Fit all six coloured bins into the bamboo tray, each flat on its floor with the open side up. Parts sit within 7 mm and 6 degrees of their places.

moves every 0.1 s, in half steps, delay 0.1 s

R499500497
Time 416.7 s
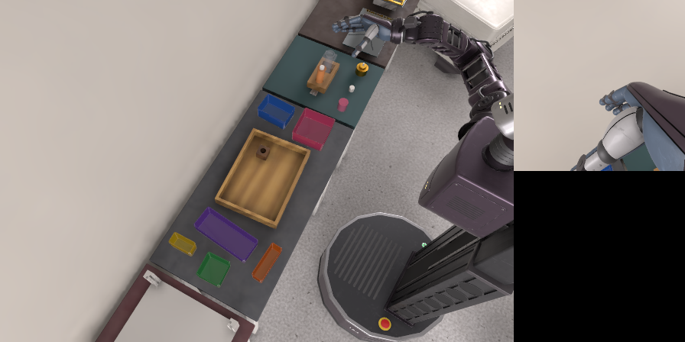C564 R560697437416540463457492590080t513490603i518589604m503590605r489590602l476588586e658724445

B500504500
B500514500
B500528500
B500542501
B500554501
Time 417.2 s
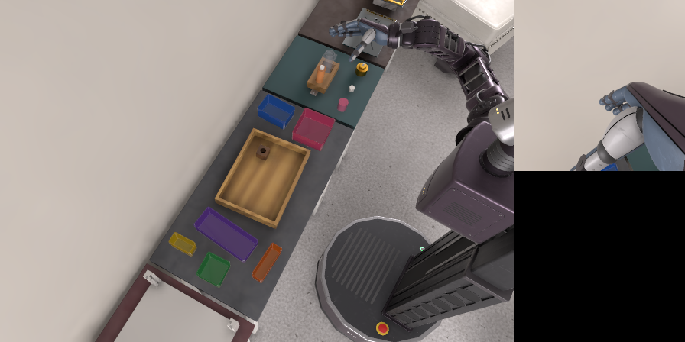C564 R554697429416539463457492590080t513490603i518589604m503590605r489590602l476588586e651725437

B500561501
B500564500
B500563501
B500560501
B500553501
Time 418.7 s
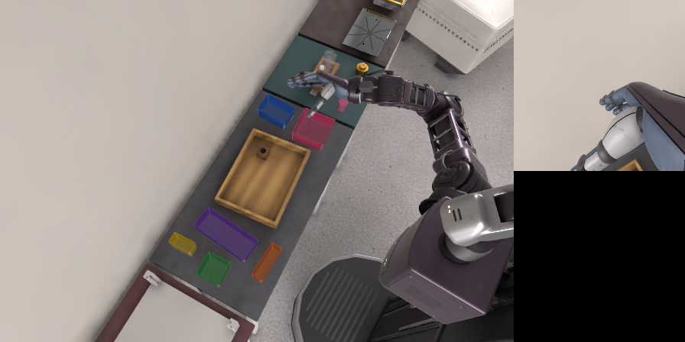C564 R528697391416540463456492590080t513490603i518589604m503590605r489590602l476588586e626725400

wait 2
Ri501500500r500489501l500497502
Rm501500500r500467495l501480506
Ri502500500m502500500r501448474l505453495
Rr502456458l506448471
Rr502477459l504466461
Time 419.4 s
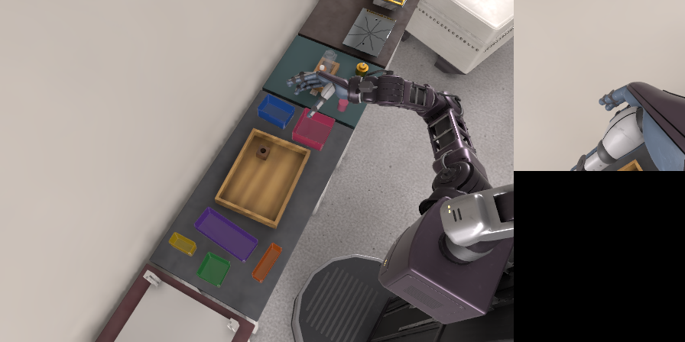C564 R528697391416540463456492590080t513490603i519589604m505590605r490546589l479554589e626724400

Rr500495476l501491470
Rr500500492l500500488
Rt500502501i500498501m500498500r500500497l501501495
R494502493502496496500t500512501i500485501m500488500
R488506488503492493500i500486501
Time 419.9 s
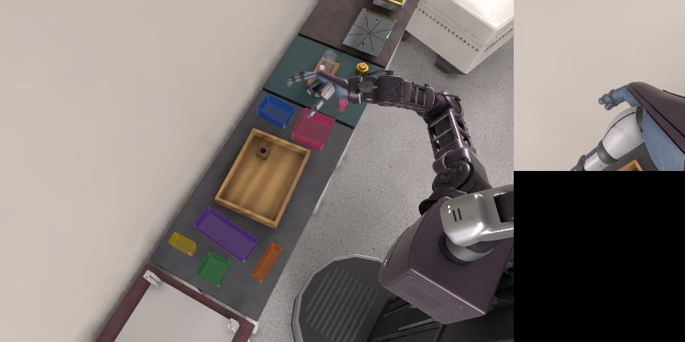C564 R528697391416540463456492590080t513490604i520588605m505589605r491534556l482533552e626724400

R476512480506484487500t500513500i500489500m500488500l500500499
R464518472510476483500t500511500i500491499m500488500
R458522467515470478500t500513500i500489500m500488500
R455524464515468476500t500514500i500489500m500488500
R455524464518468475500t500512500i500488500m500488500e444478511
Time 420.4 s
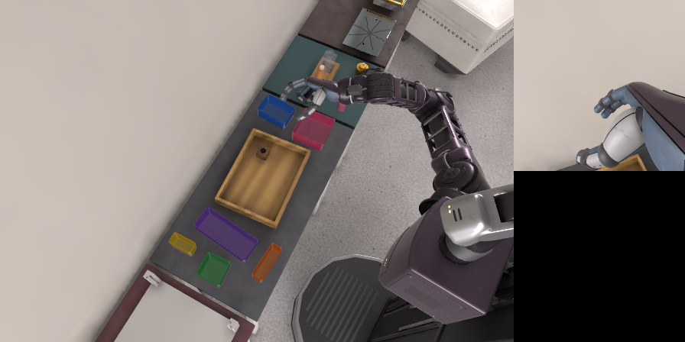C564 R521701385430553453440492580044t513510605i520567605m505568605r491534555l482533550e616722402

R455524464519468478500t500510500i500488500m500488500e447472510
R455524464520468481500t500509500i500495500m500489500e449466510
R454524461520468481500t500503500i500494500m500494500e448470507
R454524461522468481500t500504500i500497500m500497500e443466504
R456524462522468481500t500503499i500496499m500497499e444462503
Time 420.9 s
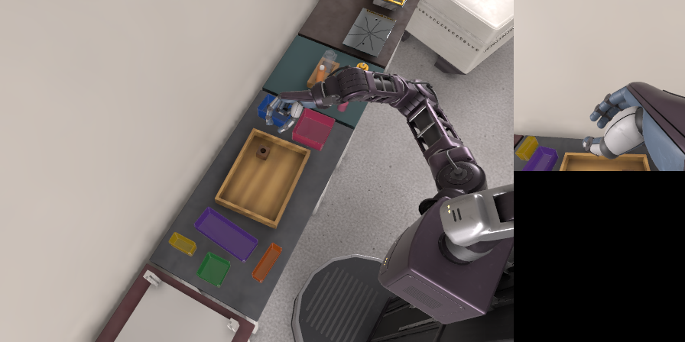C564 R511708377455572447420494560018t513523605i520555606m505554606r491534555l482533550e602715404

R456526462524468482500t500501500i500499500m500499500e443458500
R457524460525468485500t500506498i500496499m500497498e443462495
R455526459526468488500t500499500i500501500m500501500e440462492
R455526459526468488500t500500501e438472487
R457526460525468489500t500498501e441470486
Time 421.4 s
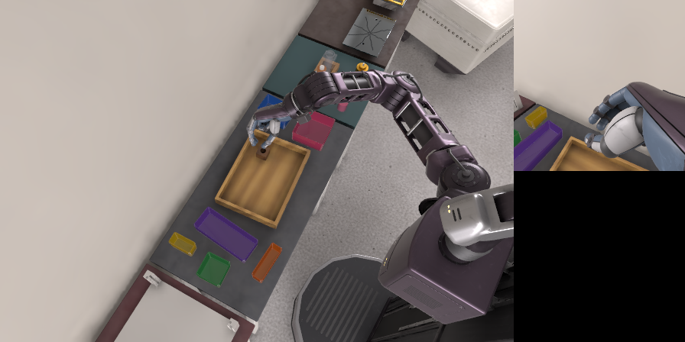C564 R502714369477585453407496538011t513528603i520551605m505551604r491534555l482533550e591707403

R458524458527468490500e440472481
R459524459528468493500e440478477
R458524458529468494500e438486471
R458528458529468496500
R458528456528468497500e441488466
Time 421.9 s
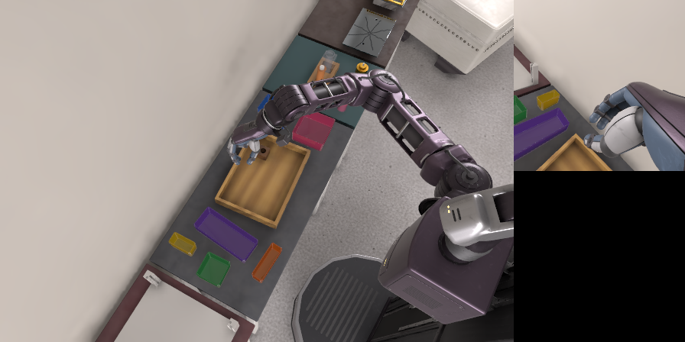C564 R491721360496596471400499508014t513526604i520553605m505553605r491534555l482533550e573701397

R458526456529468500500e450474470
R460526457529470500500e452476466
R459526459530470503500e451486464
R460524457529468505500
R460530457529468505500
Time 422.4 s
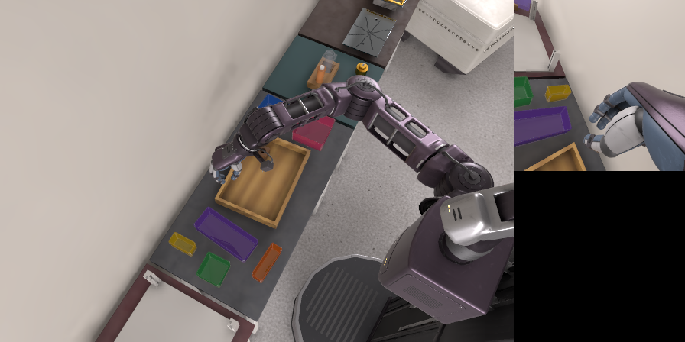C564 R481728351501600495402500481014t513526604i520553605m505553605r491534555l482533550e560698388

R460526457528468506500
R460528457527468508500
R462528458526468510500
R462530458526468510500
R464530459527468513500
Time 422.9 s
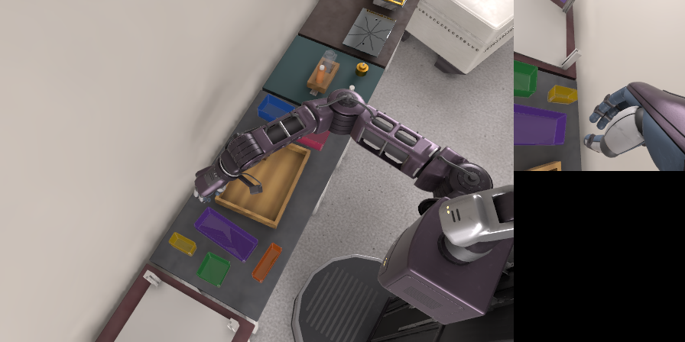C564 R471735342494598517410502456014t513526604i520553605m505553605r491534555l482533550e550699378

R465532457526468514500
R464532459524468515500
R464532459524468515500
R463532461523468517500
R464534459522468519500
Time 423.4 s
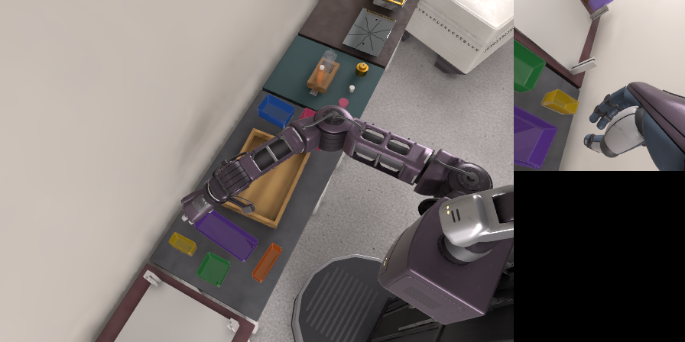C564 R461743333477591533425505434014t513526604i520553605m505553605r491534555l482533550e544702369

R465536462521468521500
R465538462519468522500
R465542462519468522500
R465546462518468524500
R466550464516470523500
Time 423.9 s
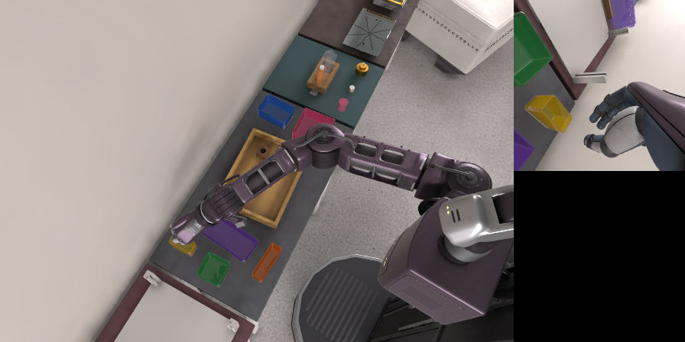C564 R451752324452579538444506417014t513526604i520553605m505553605r491534555l482533550e541709360

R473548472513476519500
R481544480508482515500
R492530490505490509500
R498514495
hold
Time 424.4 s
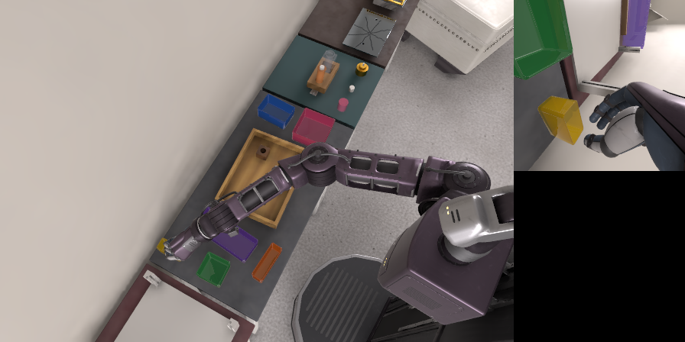C564 R446762319437569535457507410014t513526604i520553605m505553605r491534555l482533550e540715354

hold
hold
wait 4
R499494502496498500500
R496490505491498500500
R486496511483496499500
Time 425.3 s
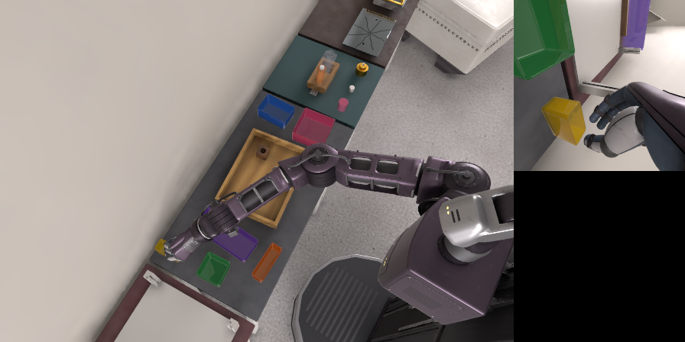C564 R445761320437570533458505409014t513526604i520553605m505553605r491534555l482533550e540715355

R480508515478496499500
R481518513480496500500
R488522508487498500500
R496516505
R500508500
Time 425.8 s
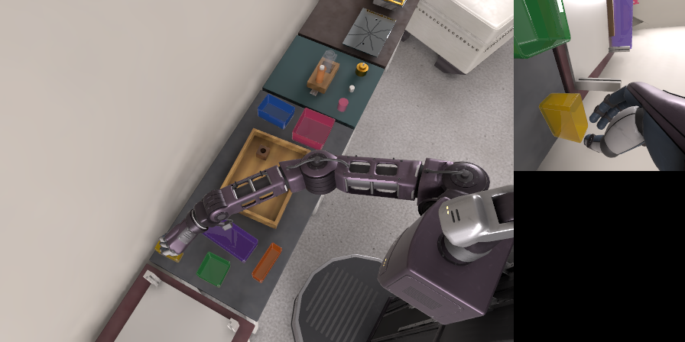C564 R441765322437574522460493409014t513526604i520553605m505553605r491534555l482533550e540719351

hold
hold
hold
R501510498
R502522501
R502534501
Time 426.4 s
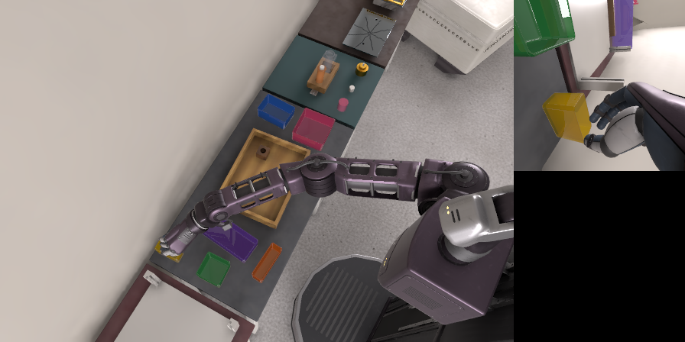C564 R441767322437574522460493409014t513526604i520553605m505553605r491534555l482533550e540720349

R501536498t500505500i500496500m500496500
R502530496
R501520498t500505500i500496500m500495500
Rt500505500i500496500m500495500
R501502498t500505500i500496500m500495500
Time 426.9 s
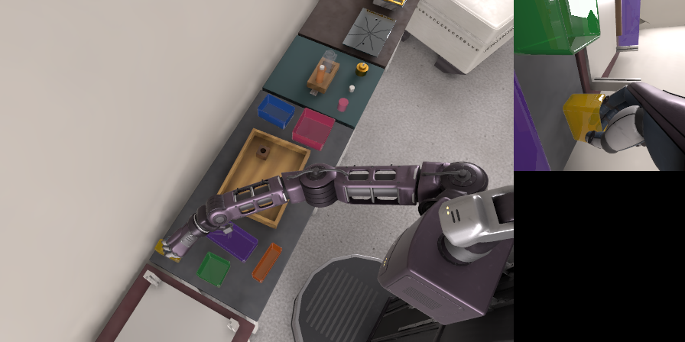C564 R442773322437574522460493409004t513531605i520549605m505548605r491534555l482533550e540724345

Rt500505500i500496500m500495500
Rt500501500i500495500m500499500
Rt500502499i500497500m500499499
R500490500t502516493i498494497m499493496r500500499l500500499
R500474500t504529486i497489494m499487493r500500497l500500498
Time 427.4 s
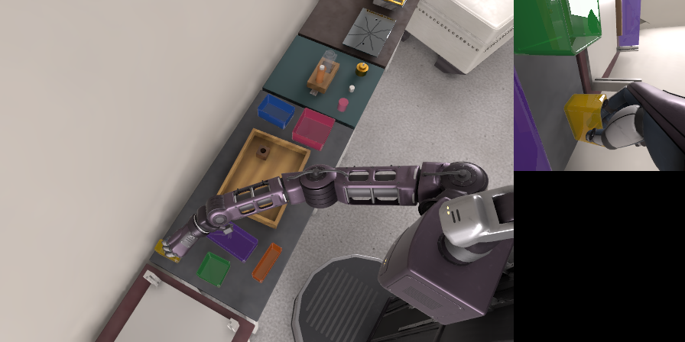C564 R441773322437574522460493409000t513533605i520545606m505545605r491534555l482533550e540724345

R507448510t505535480i496485492m499483490l501500498
R520426523500498500500t505533481l501500498e510454584
R537422548497498501500i496484492r500500498l501501498e524452610
R556438570t504531481r500500498e543460621
R566460586497498501500r500500498l500500498e558480617
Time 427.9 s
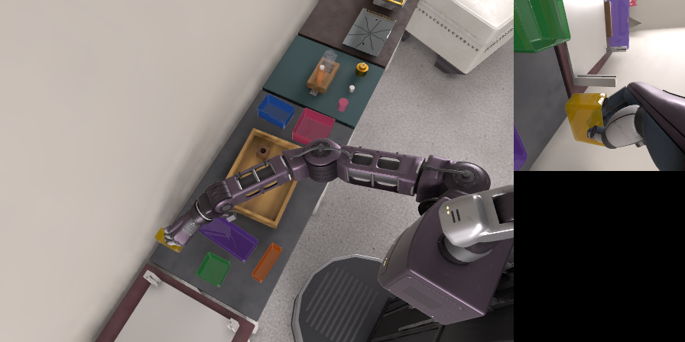C564 R446760328436574521460492408000t513535604i520545605m504545605r492534552l482533547e542716359

R573478594497496501500e568492609
R574490596495496502500r500500498l500500498e576502597
R574496596
R573498595495498502500
R573500595i496483491r500501498l500501498
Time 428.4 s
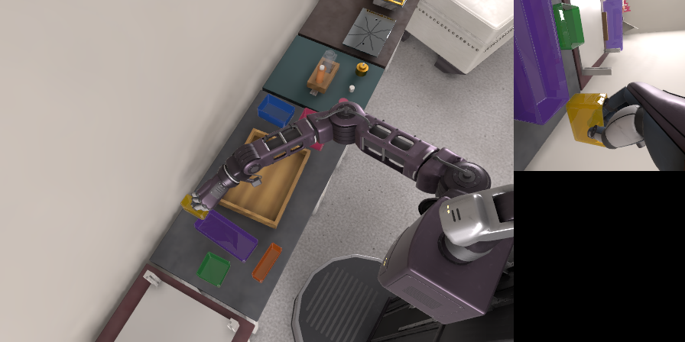C564 R464755353435574518463489408000t513536604i520545605m504545605r492534549l482534545e562715387

R572500597497498501500
R572500597497496501500
R571500595e581514540
R573500595497498503500t504531482i495484492r500501500e579512534
R571500595497498503500
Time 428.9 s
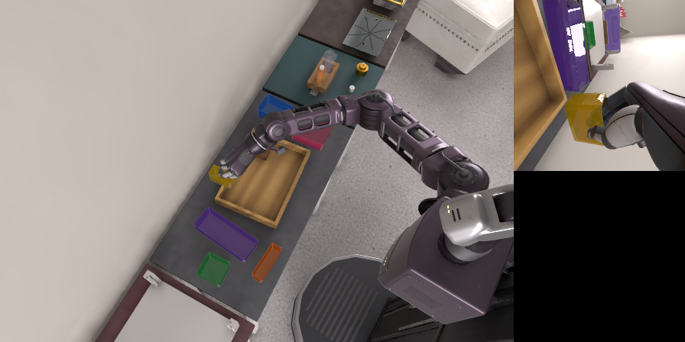C564 R482756376433573514465486408000t513535604i521545605m504545605r492535547l482534543e583718398

R573500595
R571502595497496501500
R571504595
R570510592496498500500e549504509
R567514588496498500500e539500507
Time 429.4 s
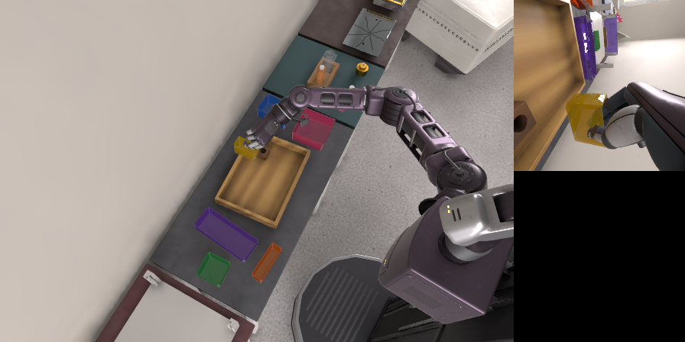C564 R498756397432573511467483407000t513536604i519545605m504545605r492535547l482534543e596721401

R558518575
R539522553
R522520528500500500500
hold
R501502498
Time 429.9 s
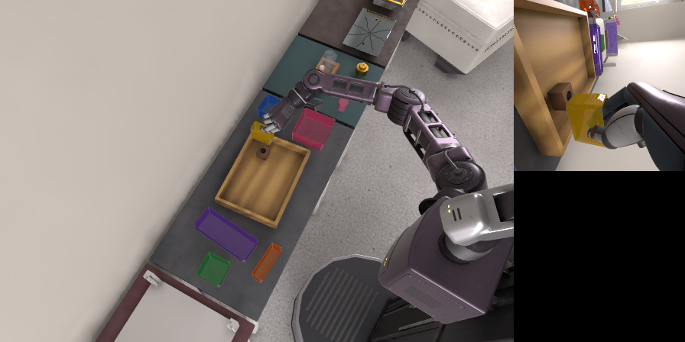C564 R508761411432572509468481407000t513536604i519545605m504545605r492535547l482534543e602722402

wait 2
R501498498
Rt503530483i496483491r500501499l500501500
R501500498503500499500
R502504496510498498500
R502510496512496497500
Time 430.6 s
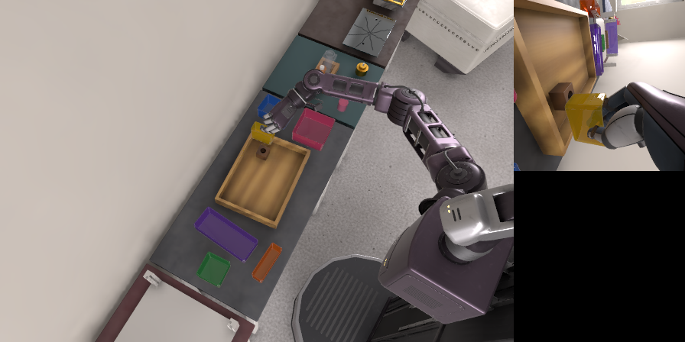C564 R508761411432573510468482407000t513535604i521544605m504545605r492536547l481535543e602722402

R502512496510498498500
R499512497
R501512498503500499500
R501510498
R503510499
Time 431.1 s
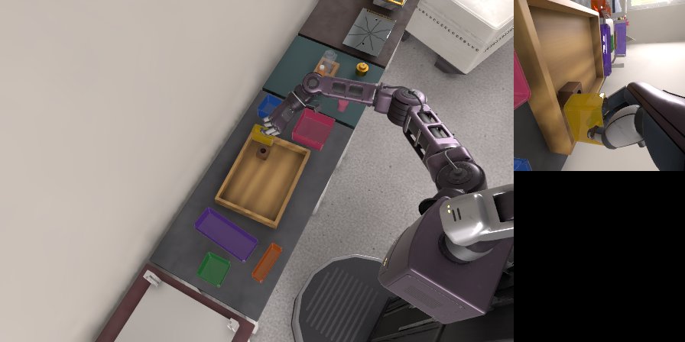C564 R508764411433573513469488406000t513535604i521544605m504545605r492536547l481535543e602723401

R500516500
R497530501
R496532500t501517493i497492496m500491495
R496524498t499500500i500499500m500500501
Rt500498500i500502500m500502500
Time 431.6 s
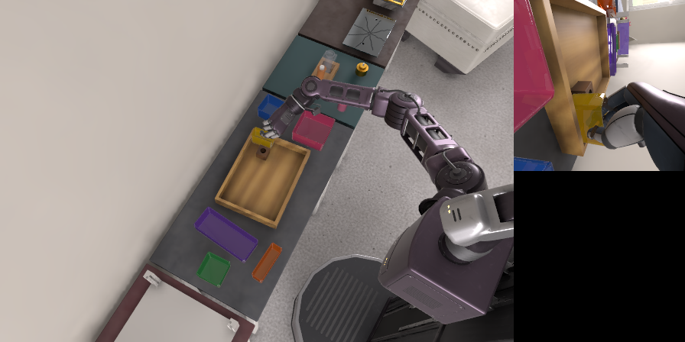C564 R508770412433573513469488406000t513535604i522545605m505545605r492536547l481535543e600726400

R501500498t500496500i500504500m500504500
R501490498t500493499i500508500m500507499r500500501l500500501
R501476498t500492500i500508500m500507500r500497503l501498504
R499464497t500495500i499505500m500504500r500499504l500499503
R499456497i498501500r500497504l501498505e508476510
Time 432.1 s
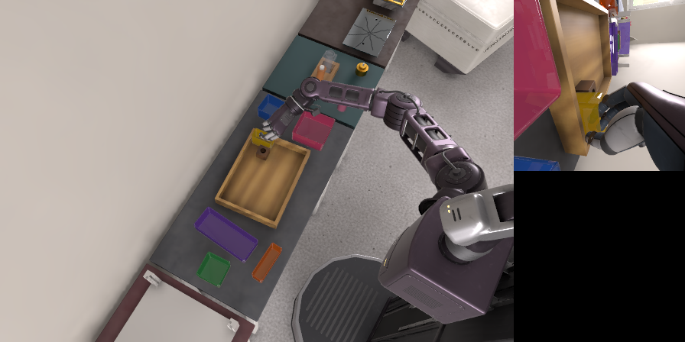C564 R508768412433573513469488406013t513527604i522553605m505552605r492535549l482534545e601725401

R499462497r500500505e507478510
R501476498
hold
Rr500500502l500500501
hold
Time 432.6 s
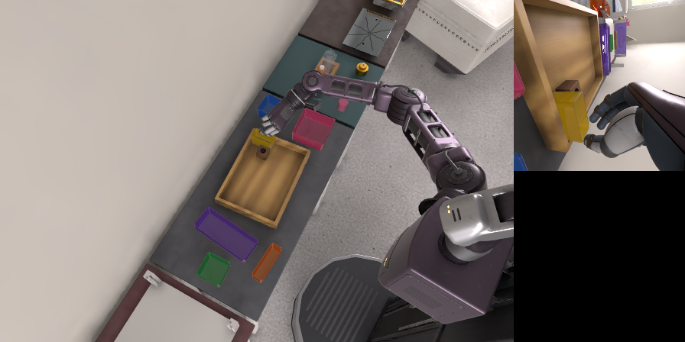C564 R508762412433573513469488406015t513526604i520553605m505553605r492534555l482533550e602722402

hold
hold
R500498496
hold
hold
R499500497
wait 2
R503490503502502501500
R510484511506506501500
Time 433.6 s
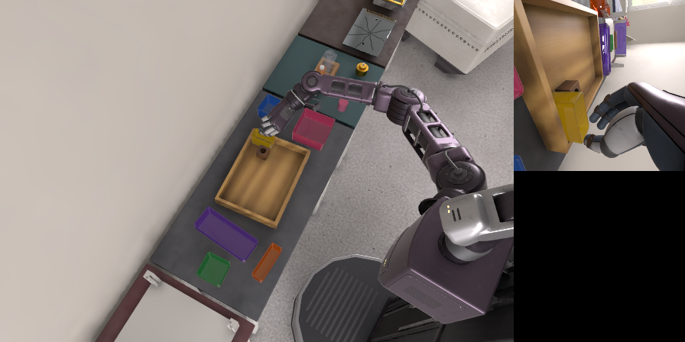C564 R508763411433573513469488406015t513526604i520553605m505553605r492534555l482533550e602722402

R520486527513512500500
R532498541519518498500
R536508550521522497500
R535516552521522497500
R526518539516516499500
